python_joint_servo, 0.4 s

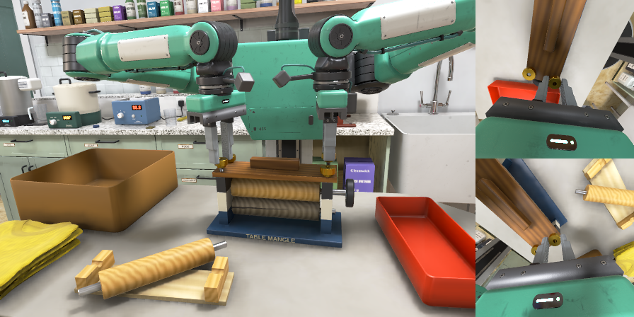R joints 103 34 -94 106 -78 91 -165, 544 -116 160, -1 0 -100, 83 -56 -1, 25. L joints 113 31 -105 111 -72 81 165, 511 92 157, -1 0 -100, -100 1 1, 25. Torso joints 606. Base. Camera 1138 32 334, -94 -18 -29, -17 98 -5
right.servo_j([1.803, 0.601, -1.640, 1.847, -1.362, 1.580, -2.872])
right.gripper.move(0.025)
left.servo_j([1.973, 0.547, -1.832, 1.931, -1.262, 1.414, 2.873])
left.gripper.move(0.025)
torso.move(0.606)
base.move(0.000, 0.000, 0.000)

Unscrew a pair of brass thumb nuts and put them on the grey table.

right.servo_j([1.795, 0.601, -1.644, 1.847, -1.368, 1.574, -2.873])
right.gripper.move(0.040)
left.gripper.move(0.021)
